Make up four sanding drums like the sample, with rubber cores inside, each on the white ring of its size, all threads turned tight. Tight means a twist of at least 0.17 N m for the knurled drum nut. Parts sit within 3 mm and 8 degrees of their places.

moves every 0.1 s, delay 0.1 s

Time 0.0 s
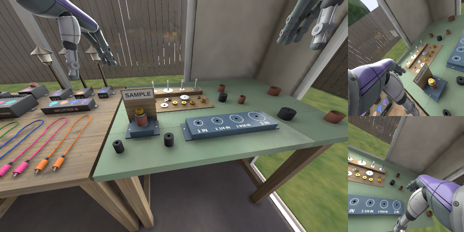C537 R564504322500600500527500596096t515488623i521606624m504606625r487607622e601498253 L453518328500600500473500404096t515512623i521394624m504394625r487393622e391515281 E515537

hold
R500498500 L500498500
R500494499e499497501 L500494499e502499503
R500489499e499492501 L500489499e503496505
R500484499e498487500 L500485500e503491504
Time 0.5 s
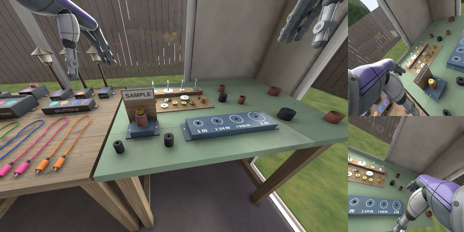C537 R564503323500600500526500596096t515488623i521606624m504606625r487607622e600498254 L453518329500600500473500404096t515512623i521394624m504394625r487393622e392516282 E515537

R500480499e497483499 L500481500e503487503
R500477500e496481499 L500477499e505485505
R499474500501500500500e495478499 L500473500501500500500e506483505
R499479500e497481499 L500479500e504484503
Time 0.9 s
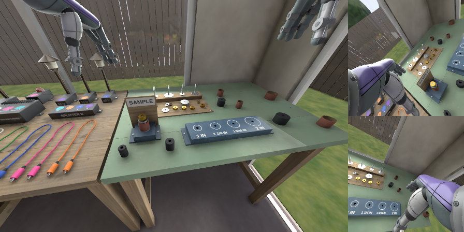C537 R565501324500600501527500596096t515488623i521606624m504606625r487607622e599498256 L454516331500600501473501404096t515512623i521394624m504394625r487393622e395518286 E515537

R500481500e498481499 L500481500e503484502
R501478500e497479498 L500478500e503481502
R500479500e497480499 L500479500e503483501
R500480500e497481499 L500480500e503483501
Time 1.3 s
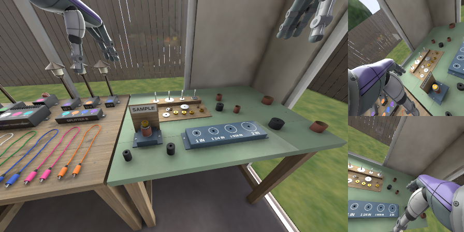C537 R565501326500600501527499596096t515488623i521606624m504606625r487607622e599498257 L454516333500600501473501404096t515512623i521394624m504394625r487393622e397519289 E515537

R500480501e497481499 L500480500e503483501
R500482500e498482499 L500482500e503485501
R500479500e498480498 L500480500e503483501
R500479500e498479498 L500480500e502482500
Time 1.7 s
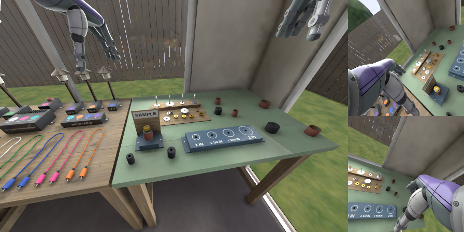C537 R566501328500600501527499596096t515488623i521606624m504606625r487607622e598499259 L455515334500600501473501404096t515512623i521394624m504394625r487393622e398521291 E515537

R500480500e498480498 L500480500e502482500
R500479500e497479498 L500478500e503482501
R500480500e498480498 L500480500e503483501
R500479499e498479498 L500479500e503482500
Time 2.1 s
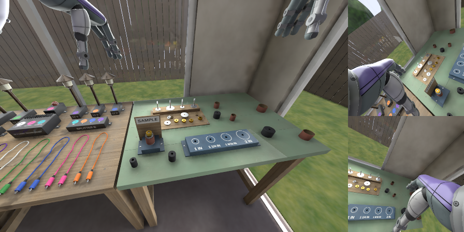C537 R566500330500600501527499596096t515488623i521606624m504606625r487607622e597498260 L455515336500600501474501404096t515512623i521394624m504394625r487393622e400521294 E515537

R500479500e498479497 L500479500e502481500
R500479500e497478497 L500479500e502481499
R500481500e498480497 L500481500e502483499
R499480500e498479497 L500480500e503482499
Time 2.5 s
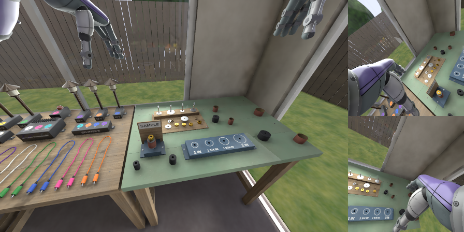C537 R567500332500600501527499596096t515488623i521606624m504606625r487607622e597499261 L456515338500600501473501404096t515512623i521394624m504394625r487393622e402523296 E515537

R500478500e497477496 L500478500e503480499
R500481501e497479496 L500481500e503482499
R500486501e498482496 L500485501e502485498
R501493501e500487497 L500492502e500490497
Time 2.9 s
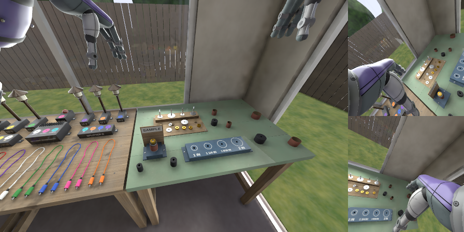C537 R568501336500600501527499596096t515488623i521606624m504606625r487607622e596499263 L457516342500600501473501404096t515512623i521394624m504394625r487393622e404525299 E515537

R501497501499500500500e501493498 L501497502499500500500e502496499
R501501502 Le502501501
hold
hold
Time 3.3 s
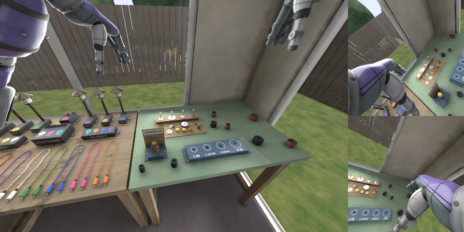C537 R569506338500600499527501596096t515488623i521606624m504606625r487607622e597501264 L457521344500600499473500404096t515512623i521394624m504394625r487393622e405527300 E515537

R499495498
L500499499
E492506
E472521
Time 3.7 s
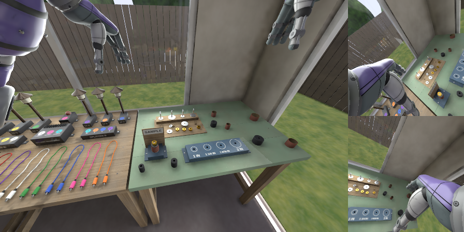C537 R569505338500600500526500596096t515488623i521606624m504606625r487607622e597501264 L457520344500600500473500404096t515512623i521394624m504394625r487393622e405527300 E515537

E449538
E438545
E450536
hold
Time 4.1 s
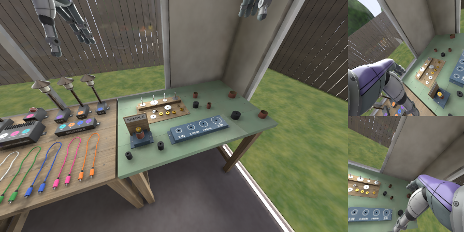C546 R546503351500600500507500600096t515488623i521606624m504606625r487607622e588498284 L436517335500600500493500400096t515512623i521394624m504394625r487393622e393524281 E504545

hold
hold
hold
hold
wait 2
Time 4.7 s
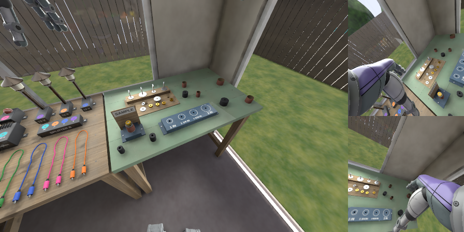C548 R538502354500600500500500600096t515488623i521606624m504606625r487607622e585497291 L429516330500600500500500400096t515512623i521394624m504394625r487393622e390523274 E500548

B501499501
B503496504
B506491507
B510486511
B513483514
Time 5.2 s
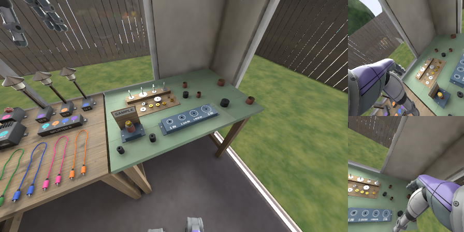C548 R538501354500600500500500600096t515488623i521606624m504606625r487607622e585497290 L429516330500600500500500400096t515512623i521394624m504394625r487393622e390523275 E500548

B515480517
B517476519
B520473522
B522471524
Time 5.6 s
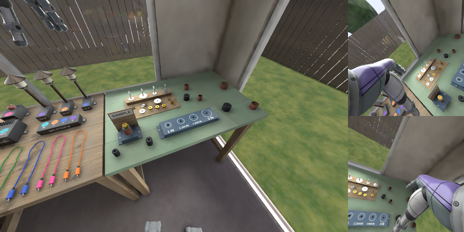C548 R538502354500600500500500600096t515488623i521606624m504606625r487607622e584497289 L429516330500600500500500400096t515512623i521394624m504394625r487393622e389523274 E500548

B524468527
B526466528
B527465529
B528463531
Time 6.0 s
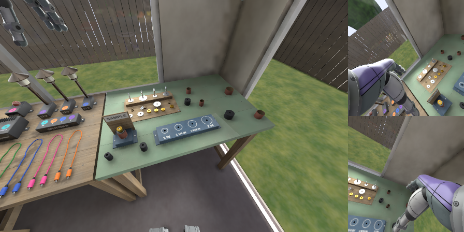C548 R538502354500600500500500600096t515488623i521606624m504606625r487607622e585497291 L429516330500600500500500400096t515512623i521394624m504394625r487393622e390523275 E500548

B528463531
B528463531
B528464530
B528464530
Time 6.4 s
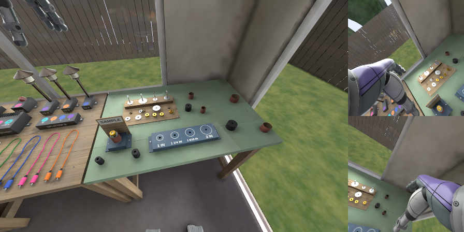C548 R538502354500600500500500600096t515488623i521606624m504606625r487607622e583497288 L429516330500600500500500400096t515512623i521394624m504394625r487393622e388523274 E500548

B527464530
B526466529
B524469526
B522471524
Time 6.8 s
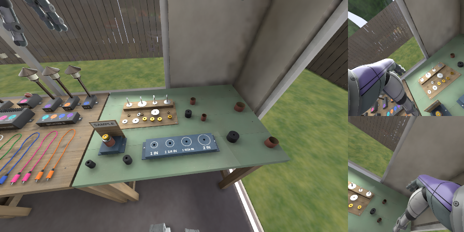C548 R538502354500600500500500600096t515488623i521606624m504606625r487607622e583497288 L429516330500600500500500400096t515512623i521394624m504394625r487393622e388523274 E500548

B519474521
B517477519
B515480517
B512484514
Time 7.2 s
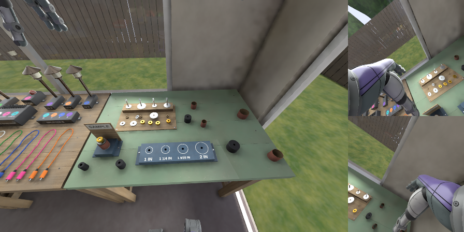C548 R538502354500600500500500600096t515488623i521606624m504606625r487607622e584497291 L429516330500600500500500400096t515512623i521394624m504394625r487393622e390523274 E500548

B509488510
B506492507
B503495504
hold
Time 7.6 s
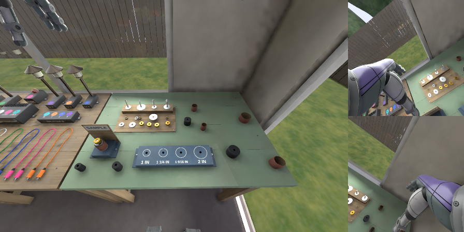C548 R538502354500600500500500600096t515488623i521606624m504606625r487607622e584497290 L429516330500600500500500400096t515512623i521394624m504394625r487393622e390523274 E500548

hold
hold
hold
hold
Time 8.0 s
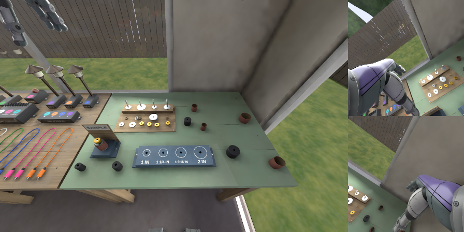C548 R538502354500600500500500600096t515488623i521606624m504606625r487607622e585497291 L429516330500600500500500400096t515512623i521394624m504394625r487393622e390523274 E500548

hold
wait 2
R499501500
R497504501499500502500
R492508502498500505500
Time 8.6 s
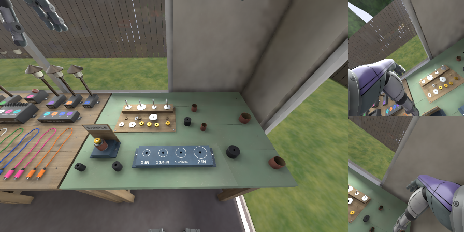C548 R538502354500600500500500600096t515488623i521606624m504606625r487607622e585497291 L429516330500600500500500400096t515512623i521394624m504394625r487393622e390523274 E500548

R486513502496501509500e500506503
R480519502494502513500e501507503
R474524501491502517500e501512505
R470527500489503519500e500516507
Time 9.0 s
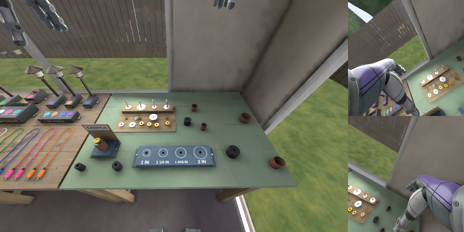C548 R530508355484598493501508600096t515488623i521606624m504606625r487607622e585501292 L429516330500600500500500400096t515512623i521394624m504394625r487393622e390523274 E500548

R465529498485506523500e499518507
R461531496481508527500e501520507
R459532494477510529500e501522507
R457529492473513531500e502525506
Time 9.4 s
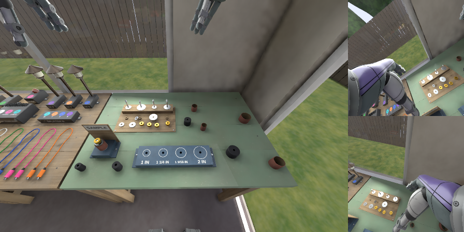C548 R512521353449582473503533594096t515488623i521606624m504606625r487607622e585510296 L429516330500600500500500400096t515512623i521394624m504394625r487393622e390523274 E500548

R458525492467516532500e500526506
R460524493461519532500e501530505
R463522495455522533500e502532504
R467521500448525533500e502536503
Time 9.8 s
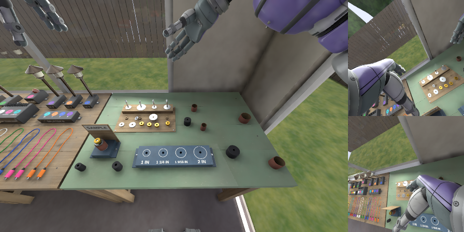C548 R495529349416538461499571571096t515488623i521606624m504606625r487607622e584519298 L429516330500600500500500400096t515512623i521394624m504394625r487393622e390523274 E500548

R473513507443527533500e502533500
R480508515440527533500e502532499
R490493526441527535500e503526497
R501476536446527537500e503518497
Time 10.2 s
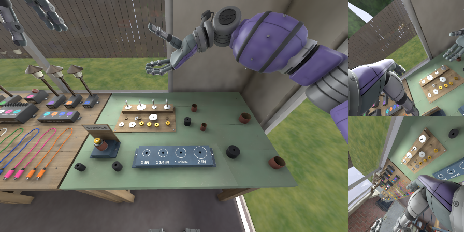C548 R482532355407464505464593492096t515488623i521606624m504606625r487607622e585535298 L429516330500600500500500400096t515512623i521394624m504394625r487393622e390523274 E500548

R512458541456527536500e504507497
R519452542462526534500e502501499
R520455535468523531500e500497500
R518461528470520528500
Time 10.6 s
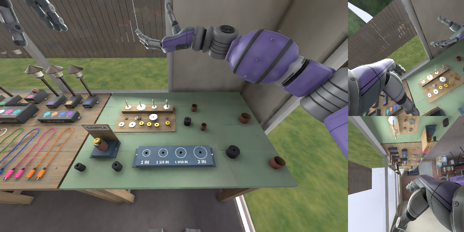C548 R489513375447447566416544469096t515488623i521606624m504606625r487607622e586536297 L429516330500600500500500400096t515512623i521394624m504394625r487393622e390523274 E500548

R514471520472518524500
R512480514472516522500
R512487508472515520500e496494503
R511498504471514518500e496496503
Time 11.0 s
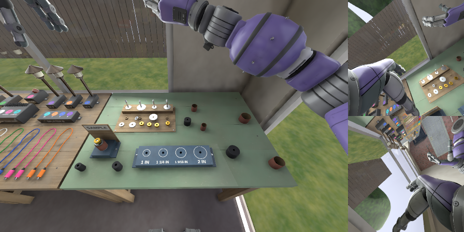C548 R497504385484471594401500483096t515488623i521606624m504606625r487607622e585533298 L429516330500600500500500400096t515512623i521394624m504394625r487393622e390523274 E500548

R512511503468513517500e496496502
R515527503464513517500
R519549504458514518500
R523568504453516520500e500507500
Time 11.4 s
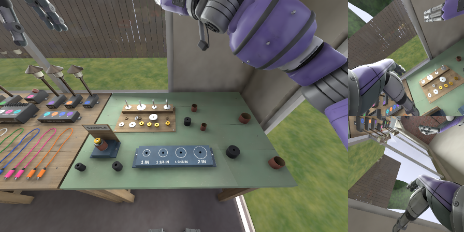C548 R503514386505520598405472511096t515488623i521606624m504606625r487607622e584533299 L429516331500600500500500400096t515512623i521394624m504394625r487393622e390523274 E500548

R525577500452518520500e502508499
R524577494455518519500e503510498
R521569489459518517500e502510498
R518559485463517515500e502509498
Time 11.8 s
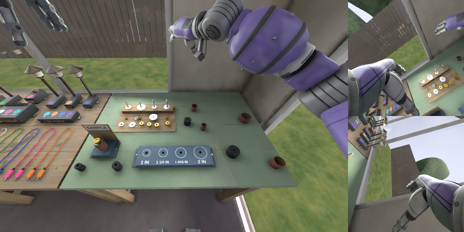C548 R513544384512575566420468551096t515488623i521606624m504606625r487607622e584536298 L429516330500600500500500400096t515512623i521394624m504394625r487393622e390523274 E500548

R514549483469515512500e502508498
R511540483474514509500e501507498
R509532484478512507500e501505499
R506524486483509505500
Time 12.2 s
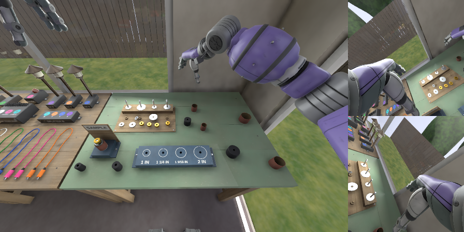C548 R519569374504599516443489581096t515488623i521606624m504606625r487607622e585541297 L429516330500600500500500400096t515512623i521394624m504394625r487393622e390523274 E500548

R505515491488506503500
R503508495493504502500
hold
R500500499
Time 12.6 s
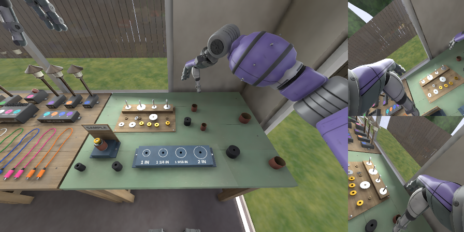C548 R521575370500600500450500587096t515488623i521606624m504606625r487607622e585542297 L429516330500600500500500400096t515512623i521394624m504394625r487393622e390523274 E500548

R500499500500500500500
R500500500
hold
Li499500500m500504500
Li498500500m500524497r500516501
Li496500500m501551480r500543492
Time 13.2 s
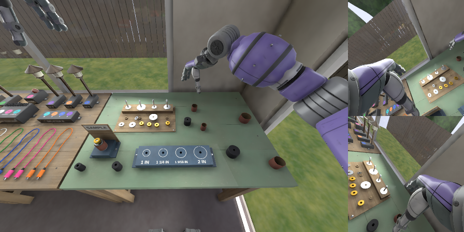C548 R521575370500600500450500587096t515488623i521606624m504606625r487607622e586542297 L429516330500600500500500400096t515512623i521394624m504396625r487394622e390523274 E500548

Li495500500m502555456r502562465
Lm502534457r503548448
Lm501512473
Lr501504480
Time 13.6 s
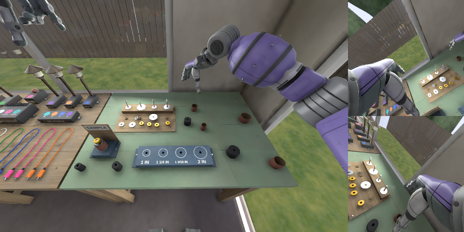C548 R521575370500600500450500587096t515488623i521606624m504606625r487607622e586542297 L429516330500600500500500400072t515512623i516396624m506455582r490459580e390523274 E500548

Lm500501495r500501493
Lt500499500i500502500r500499495
L501502501t500493501i500507501
L503506503t500488501i500512500e498499497
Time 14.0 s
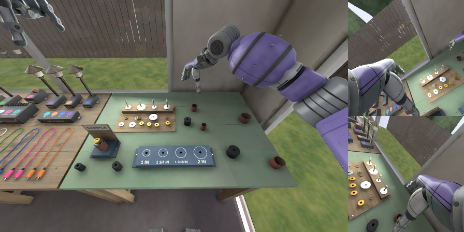C548 R521575370500600500450500587096t515488623i521606624m504606625r487607622e586542297 L429516330500600500500500400070t515512623i515397625m506456575r490461568e390523274 E500548

L506512507500499500500t500485501i500508499e497499496
L509518511t500487500e497501496
L512525516501499500500t500487500i500506499e498502497
L514531519501498500500t500487500i500511500
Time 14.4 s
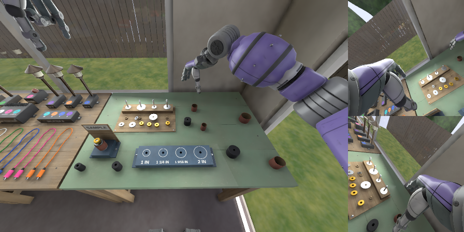C548 R521575370500600500450500587096t515488623i521606624m504606625r487607622e586542297 L431521333500600500501500400049t515496624i515410625m506456575r490459566e389523273 E500548

L516535520t500487500i500513500
L517535521501498500500t500490500i500513500
L517534521501498500500t500491500i500512500
L517535521501498500500t500492500i500511500
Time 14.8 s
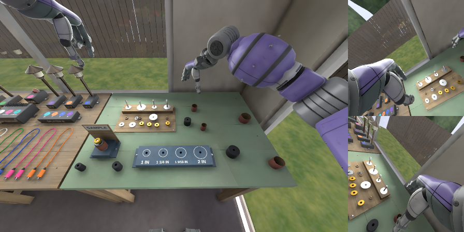C548 R521576370500600500450500587096t515488623i521606624m504606625r487607622e585542297 L438536342500600501504501400027t515482624i515424625m506456575r490459566e391528276 E500548

L516535521501498500500t500491500i500509500
L517535521501498500500t500497500i500504500
L517534521501498500500t500497500i500503500
L517534521501498500500i500502499
